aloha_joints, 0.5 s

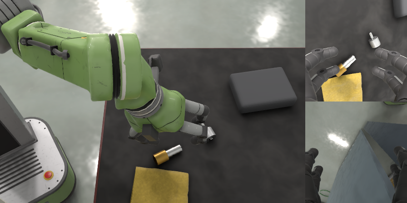R joints 46 78 33 5 112 157 -24, 499 -629 162, 0 0 -100, 0 100 0, 126, tips 18 -74 147, 18 74 147, -18 74 147, -18 -74 147. L joints 18 50 45 20 28 -131 -106, 657 466 55, 6 36 -93, 62 72 32, 59, tips 18 37 138, 18 -37 138, -18 -38 138, -18 37 138. Torso joints 785. Camera 884 293 590, -48 27 -84, 52 86 -2
[0.310, 0.879, 0.778, 0.347, 0.483, -2.278, -1.845, 0.47, 0.018, 0.037, 0.138, 0.018, -0.037, 0.138, -0.018, -0.038, 0.138, -0.018, 0.037, 0.138, 0.804, 1.369, 0.573, 0.085, 1.957, 2.743, -0.420, 1.00, 0.018, -0.074, 0.147, 0.018, 0.074, 0.147, -0.018, 0.074, 0.147, -0.018, -0.074, 0.147, 0.785]

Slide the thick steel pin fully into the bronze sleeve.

[0.430, 1.010, 0.674, 0.252, 0.935, -2.371, -1.240, 0.47, 0.018, 0.037, 0.138, 0.018, -0.038, 0.138, -0.018, -0.038, 0.138, -0.018, 0.037, 0.138, 0.804, 1.365, 0.575, 0.087, 1.957, 2.742, -0.419, 1.00, 0.018, -0.074, 0.147, 0.018, 0.074, 0.147, -0.018, 0.074, 0.147, -0.018, -0.074, 0.147, 0.786]
